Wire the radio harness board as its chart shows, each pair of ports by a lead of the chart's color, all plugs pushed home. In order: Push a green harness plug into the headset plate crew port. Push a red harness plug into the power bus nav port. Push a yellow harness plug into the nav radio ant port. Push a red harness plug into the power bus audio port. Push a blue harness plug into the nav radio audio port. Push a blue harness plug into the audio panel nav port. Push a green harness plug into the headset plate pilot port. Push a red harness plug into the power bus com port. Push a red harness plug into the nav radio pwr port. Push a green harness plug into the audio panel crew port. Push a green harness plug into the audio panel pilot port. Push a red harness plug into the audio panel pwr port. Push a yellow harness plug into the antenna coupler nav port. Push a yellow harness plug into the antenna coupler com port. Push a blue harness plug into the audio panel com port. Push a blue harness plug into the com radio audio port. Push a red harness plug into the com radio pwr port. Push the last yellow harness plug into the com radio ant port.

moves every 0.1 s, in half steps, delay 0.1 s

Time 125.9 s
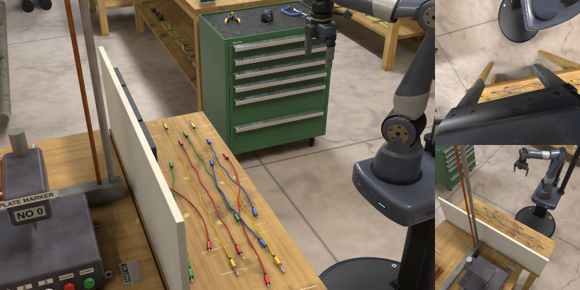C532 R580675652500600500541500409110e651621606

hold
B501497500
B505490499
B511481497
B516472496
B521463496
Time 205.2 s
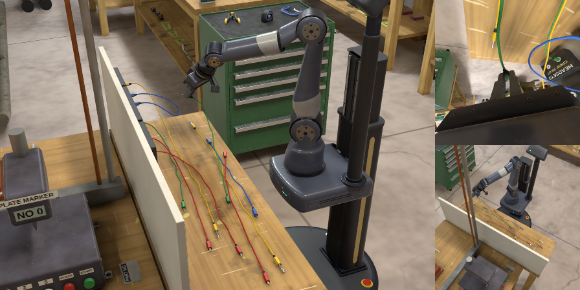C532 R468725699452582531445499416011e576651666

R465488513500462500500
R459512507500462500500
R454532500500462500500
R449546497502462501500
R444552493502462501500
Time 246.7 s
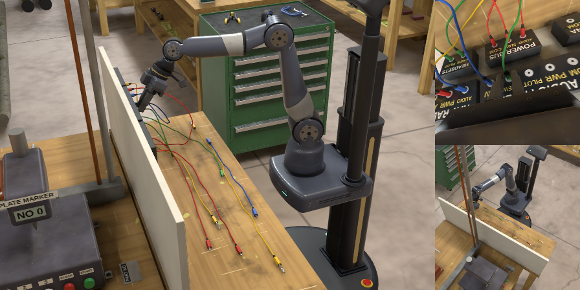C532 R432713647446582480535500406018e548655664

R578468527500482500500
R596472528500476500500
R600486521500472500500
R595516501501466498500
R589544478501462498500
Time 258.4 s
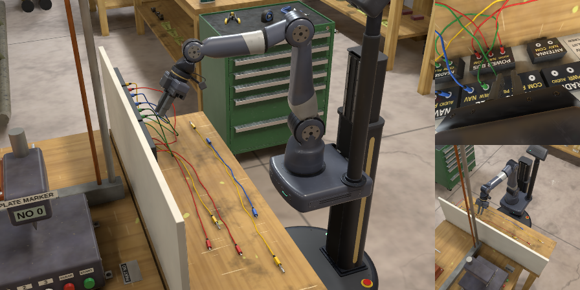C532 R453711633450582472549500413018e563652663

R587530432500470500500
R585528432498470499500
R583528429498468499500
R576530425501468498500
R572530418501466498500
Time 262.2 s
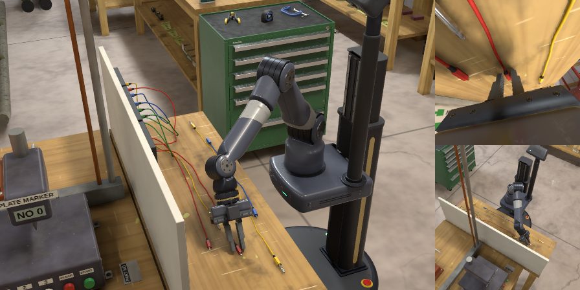C532 R512761527519582446595500532018e543670619

hold
R503502503500500500485
hold
hold
hold
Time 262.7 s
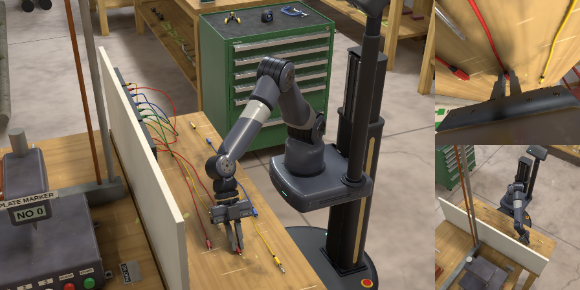C532 R511761527518582445595501532011e543670619

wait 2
R503482503502504499500
R502462509502508499500
R496442530500516500500
R493438556500524500500
R491442580500530500500
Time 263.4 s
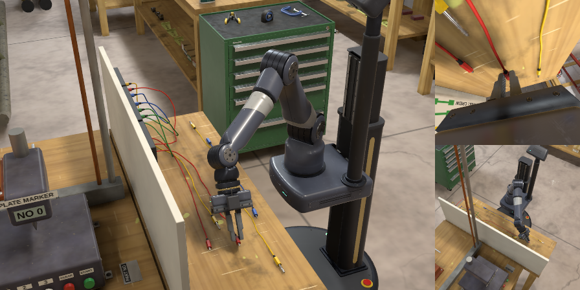C532 R511752531513582444597500523011e546667623

R488454596500532500500
R486458604500534500500
R486460604500532500500
R484460604502532501500
R481460602502532501500
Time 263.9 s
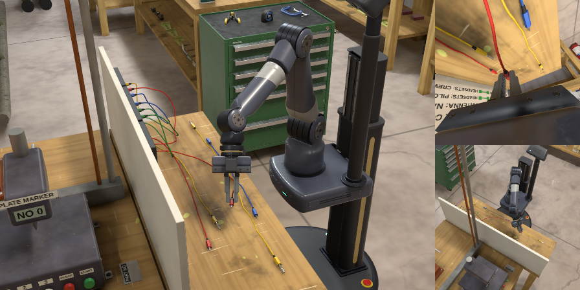C532 R508740558496582442600500493011e559654646

R475460601502534501500
R469460599500534500500
R459460597500532500500
R452460595502532501500
R444460593502532499500
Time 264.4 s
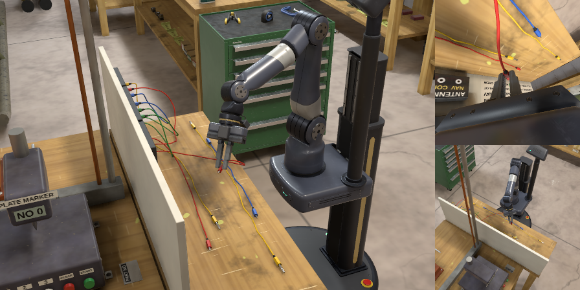C532 R499729585478581446593500462011e573651663

R438460585502532501500
R430460583502532501500
R427460580500532500500
R423462579500530500500
R421462578502530501500
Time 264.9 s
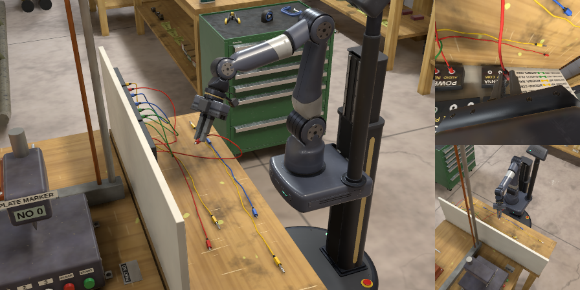C532 R481718608464582455577499437011e579651667

R419462578502532501500
R418464573502534501500
R415478556499534502500
R413492539499536502500
R417506517502536501500
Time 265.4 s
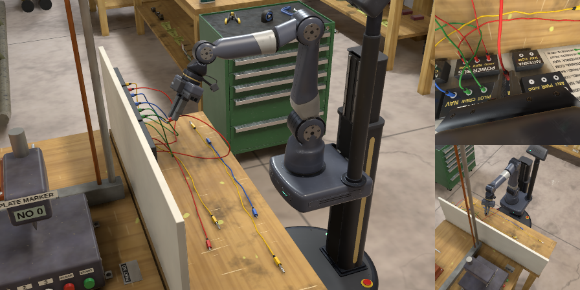C532 R459710626452582468554499416011e571651664

R427514501502530501500
R446514494499522502500
R469510494499514502500
R486504498
R496500501500502500500
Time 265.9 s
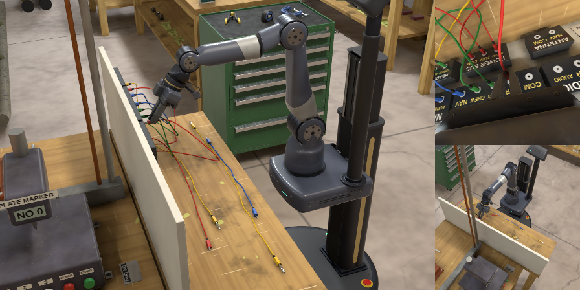C532 R444713626446582480535500406011e557653660

hold
R502500501
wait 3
R492500498
R485500494
R483500493
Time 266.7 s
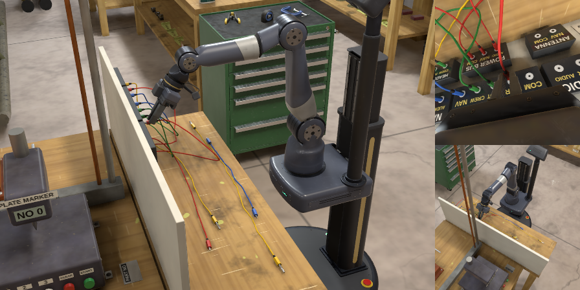C532 R444713626446582480534500406011e556653660

R487498494
R487500494
R485498494
R483498493
R481500493499498502500
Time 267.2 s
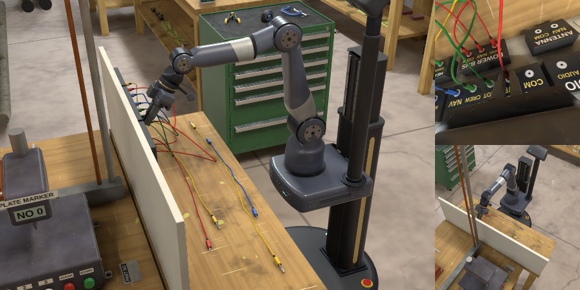C532 R440713624446582480534500406011e552654659

hold
hold
hold
R496500499
R504500501
hold
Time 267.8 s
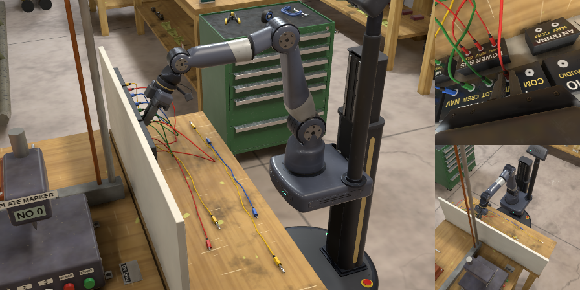C532 R439713624447582480535500406011e551654658

R504498501
hold
hold
R504498501500500500514
R504498501500500500507
hold
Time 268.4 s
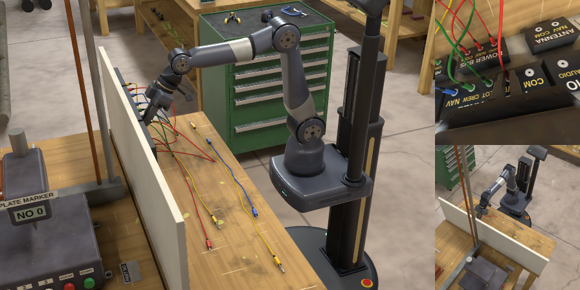C532 R439713624446582480535500406014e552654659

hold
R509496505500498500500
R527488509500494500500
R547482509500488500500
R570484500500478500500
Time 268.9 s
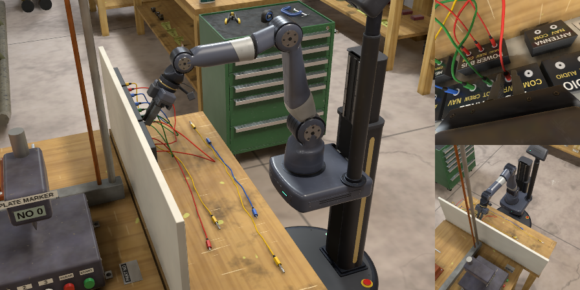C532 R440713624446582480536500407018e554653659

R579498482501470498500
R577516461501466498500
R570528447500464500500
R571532443498460499500
R571530445498460499500
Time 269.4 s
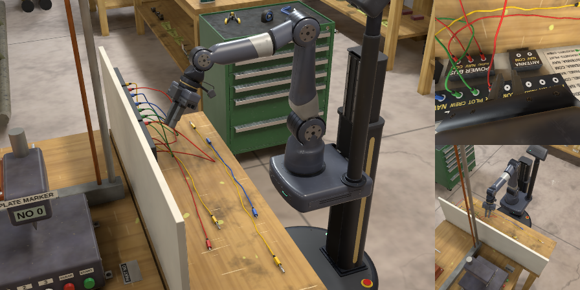C532 R461714617454582466561501421018e568651663

R570530447500462500500
R568530446501462498500
R567530445501462498500
R561530444498462499500
R557530441498462499500
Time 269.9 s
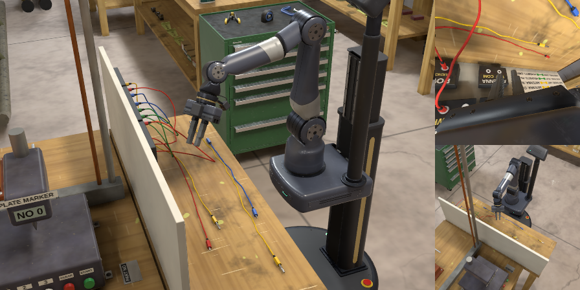C532 R480723602470582452585501448018e572651664

R548530438500462500500
R541532434500462500500
R531532430499462498500
R520532425499462498500
R511534420500462500500
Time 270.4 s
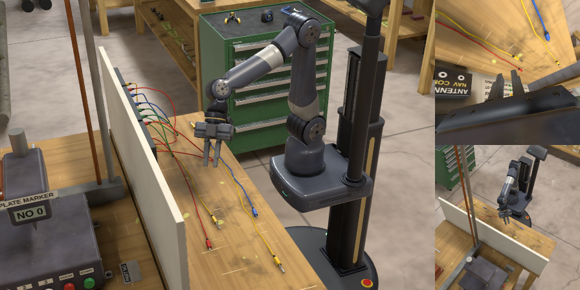C532 R493731584489582444598500482018e565651659

R506538423500462500500
R505546429498464499500
R504558441498468499500
R503554457498476499500
R502542476500484500500
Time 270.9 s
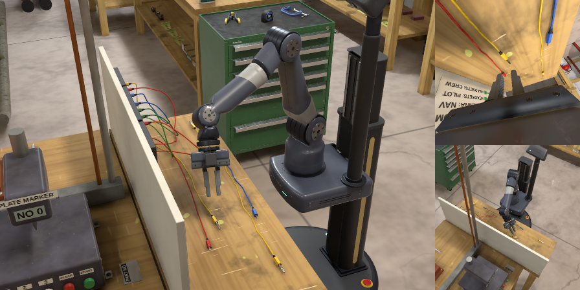C532 R495742564508582443599500514018e549658643

R501524490499492502500
R501508498
hold
hold
hold
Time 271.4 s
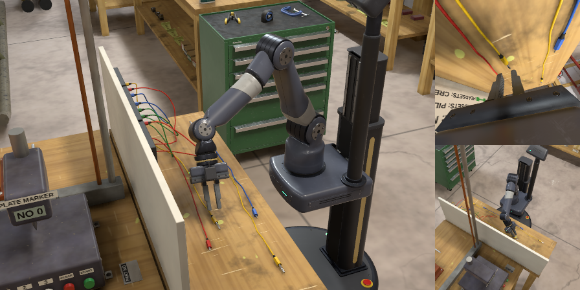C532 R495751559514582445597500524018e544661639

hold
R499504502500496500500
R499510502500490500500
R499516502500484500500
R499522502498480499500
R499532504498484499500
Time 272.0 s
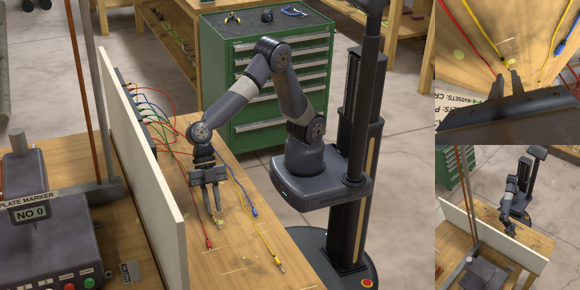C532 R495754559519582446594500533018e542662638

R499536504500492500500
R501530502
R501520502
R499508502
hold
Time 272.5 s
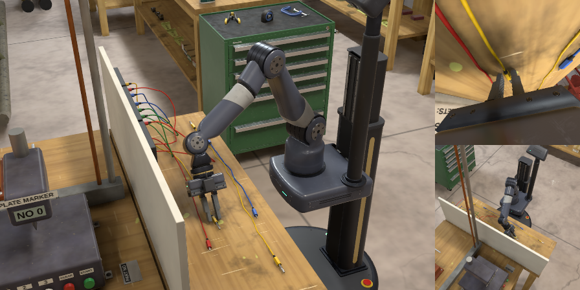C532 R495761559522582447592500538018e537665634

hold
R499502502500500500496
hold
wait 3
R501502502502500499484
hold
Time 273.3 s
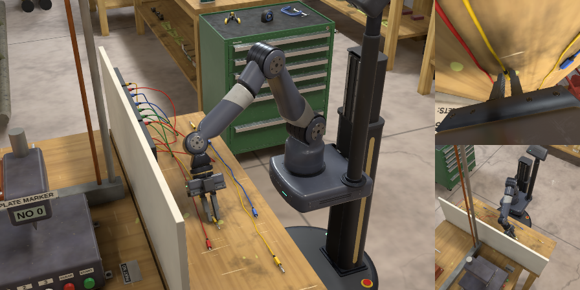C532 R494761559522582447592500538012e537665634

R503502503500500500500
hold
hold
hold
R501484502502504499500
R499462504502510499500
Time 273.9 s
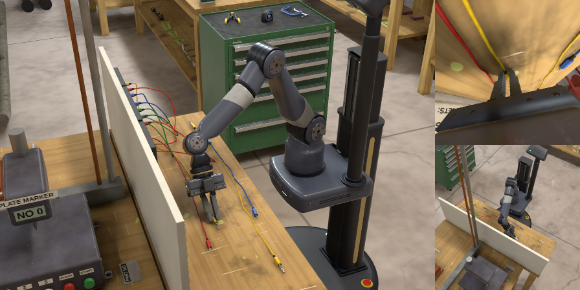C532 R495761559522582447592500538011e537665634

R486440513500518500500
R471436521500526500500
R459440530500534500500
R453452535499536502500
R455462536499538502500
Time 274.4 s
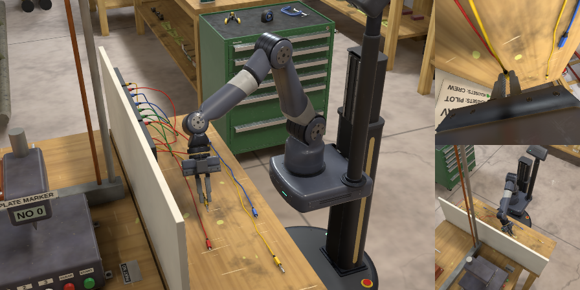C532 R487746564509582444599500515011e543660641

R460470533500538500500
R464476532500538500500
R471482531500536500500
R476488529500538500500
R483496526500538500500
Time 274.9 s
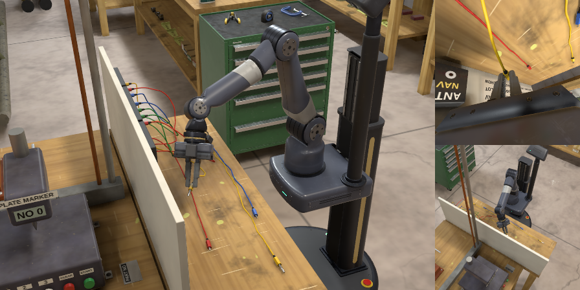C532 R477739573489582444598500480011e549657648

R487502525500538500500
R491506525500538500500
R491506525502538501500
R491506525502536501500
R493508525500536500500
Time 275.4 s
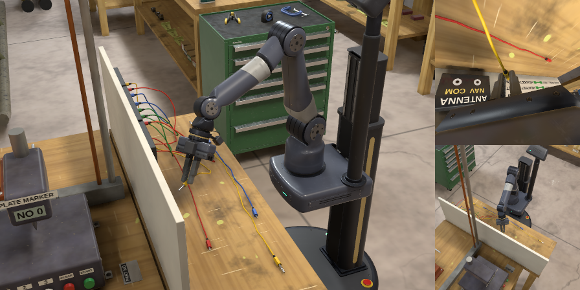C532 R474740579469582452584500446011e554655651

R493508525500538500500
R493506527500538500500
R493506527500538500500
R489506524500538500500
R486510523500538500500
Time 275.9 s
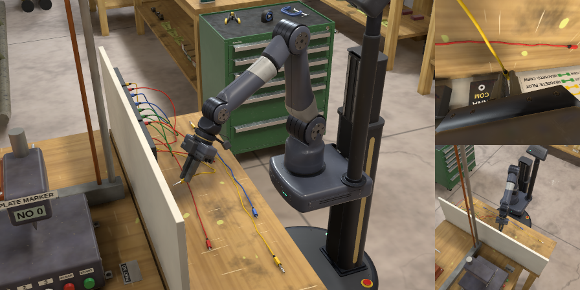C532 R472742586454582465560500420011e558654652

R473512517500536500500
R462512509500532500500
R466510503500522500500
R477506502500514500500
R489502503499508502500
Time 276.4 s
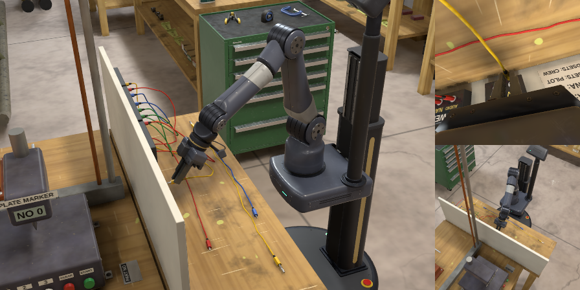C532 R464746589447582479536500407011e553655647

hold
hold
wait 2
R492498498
R483498493501500498500
R479500492
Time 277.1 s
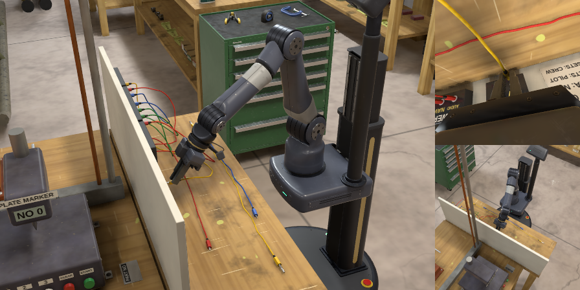C532 R462746588446582480534500406011e552656646

R481498493
R481498493
R477500494
R475500491
R473500491
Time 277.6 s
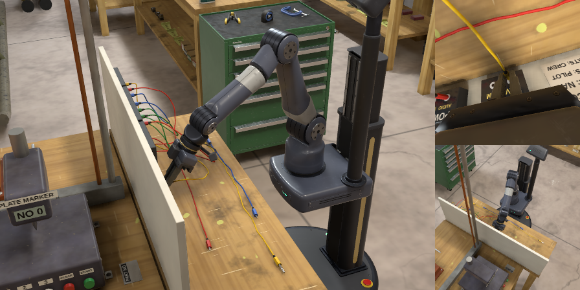C532 R457746586447582480534500406011e548658644

R475500491
R475500491
R481500493
hold
hold
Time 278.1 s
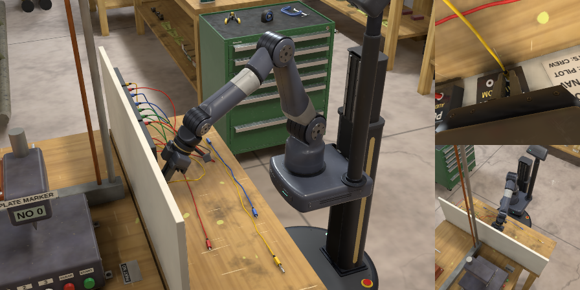C532 R453746585447583481534500406011e544660642

R496500499
R503500503
hold
hold
hold
hold
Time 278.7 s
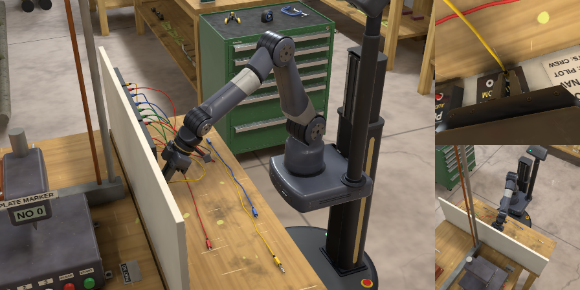C532 R453746585446582480534500406011e545659642

R503500503500500500514
R503500503500500500507
R502498501
hold
R503496503
R516490509500504500500
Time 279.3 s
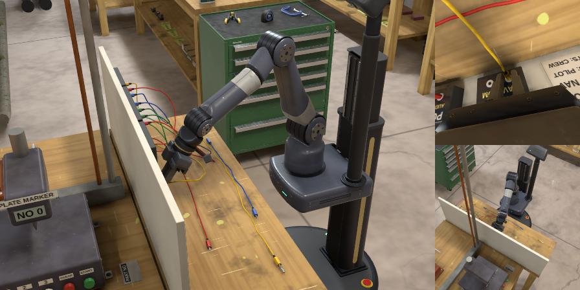C532 R453746585446582480534500406018e545659642

R533482515500508500500
R556472523500512500500
R575466531500518500500
R587466540500524500500
R588470549500528500500
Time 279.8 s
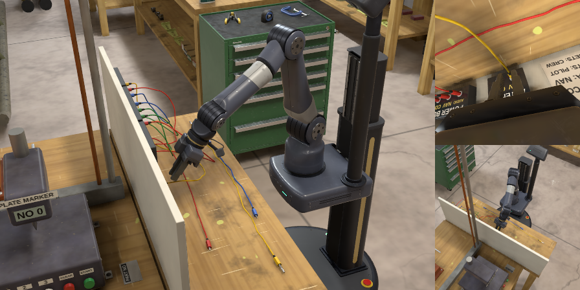C532 R465740589445582485525500403018e555655648

R582472566501528498500
R570476579501526498500
R557478590500526500500
R548480598502526501500
R540484606502526499500
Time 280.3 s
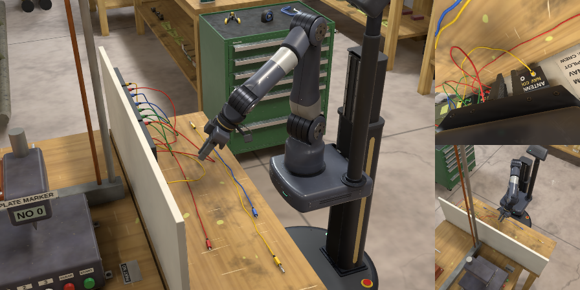C532 R485733607442582499500499400018e574651663

R535486607501526498500
R526490611501530498500
R518494610501534498500
R504498607502536501500
R495502604502538501500
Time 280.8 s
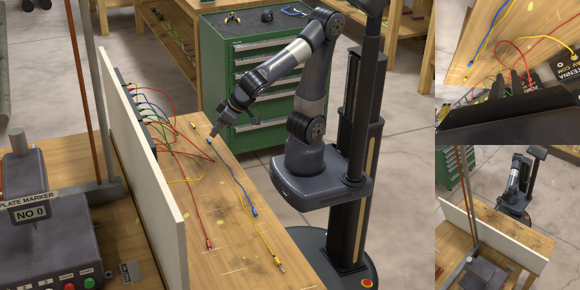C532 R494730636445582515474500403018e590652676

R484508597501538498500
R478512589501538498500
R471514583502540501500
R467514578502538501500
R465516577502538501500
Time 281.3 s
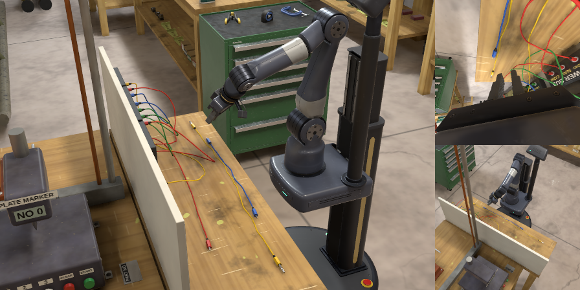C532 R490732662454582533442500419018e590652671

R465516577502538501500
R465516577502538501500
R465518576500536500500
R464526579500538500500
R467534578502538501500
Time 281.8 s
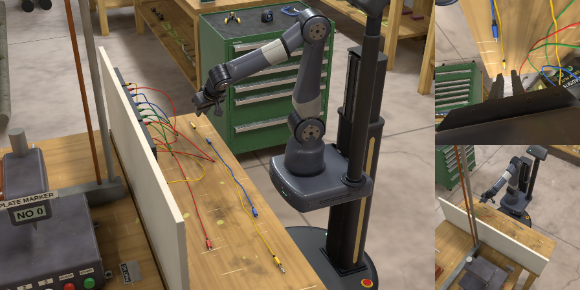C532 R482736680466582546419500441018e574651665

R468546572502532501500
R473550561500524500500
R480542542500518500500
R489528526502510501500
R494514513502504501500
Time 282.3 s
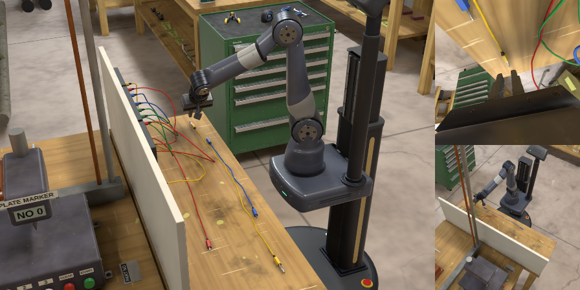C532 R473748700482582554405500468018e555653666

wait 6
R500500500
hold
hold
R503514497500496500500
R504530493498490499500
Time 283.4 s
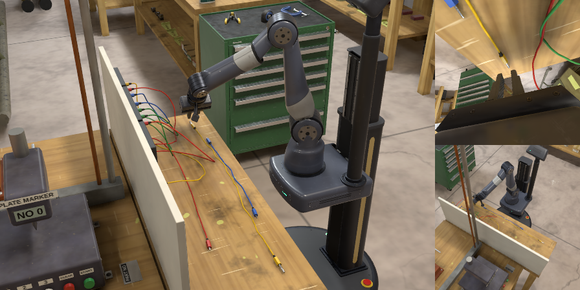C532 R472750701483582555405500470018e552654666

R504540493498490499500
R503544497500494500500
R501536498
R501522498499498502500
R500510500
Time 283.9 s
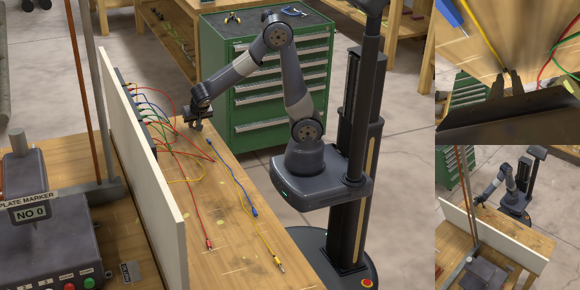C532 R473759700480582553407501464018e548655666

R502504501
hold
R502504501500500500496
hold
R498504499498500499485
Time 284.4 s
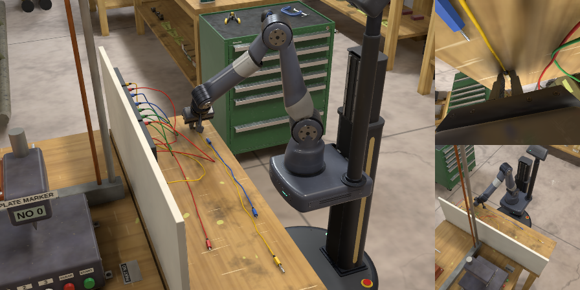C532 R473761700479582554407500463015e548655666

hold
hold
hold
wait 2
R498486499498496499500
R501464498498490499500
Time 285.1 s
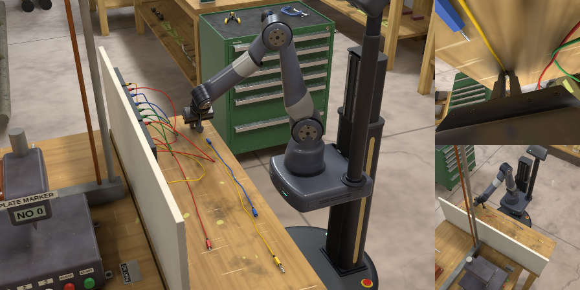C532 R473761700479582553407500463011e547655666

R512436495499484502500
R523420485500478500500
R533420463500472500500
R539430440500466500500
R539442424500466500500
